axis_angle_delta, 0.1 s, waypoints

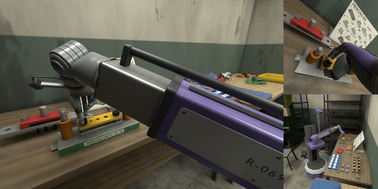R 269 603 99, 0 0 -100, 89 45 0, 42, tips 15 19 122, 23 76 123, 6 76 123, -8 31 78, -18 32 70. Base. Camera -104 337 323, 93 14 -33, 15 -99 0

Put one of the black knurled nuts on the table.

position: 0.0 0.1 -1.2; rotation: 0.66 0.28 0.70 0.6; gripper: 4.2; thumb: 0.0 0.0 0.0; index: 0.0 0.0 0.0; middle: 0.0 -0.1 0.0; ring: 0.0 0.0 -0.1; little: 0.0 0.0 0.0
base: 0.0 0.0 0.0
